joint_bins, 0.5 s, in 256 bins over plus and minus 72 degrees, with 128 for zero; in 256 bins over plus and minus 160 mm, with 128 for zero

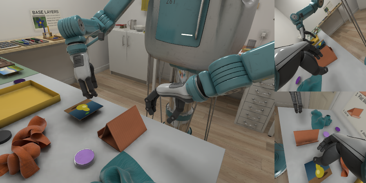R joints 35 27 -43 90 56 -78 -5, 426 -129 130, -35 -4 -94, 64 72 -27, 31, tips 15 23 124, 21 69 125, 4 70 125. L joints 67 53 -109 105 115 -15 -63, 359 127 121, 5 -22 -97, -20 95 -23, 42, tips 14 -18 124, 21 -75 125, 5 -75 126. Torso joints 440. Base. Camera 715 365 420, -64 -61 -47, -70 71 2

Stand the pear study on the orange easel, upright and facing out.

140 123 117 119 129 117 103 82 128 128 129 128 129 129 128 128 129 128 128 128 128 128 128 128 114 128 128 128 128 128 128 128 128 128 128 128 128 128
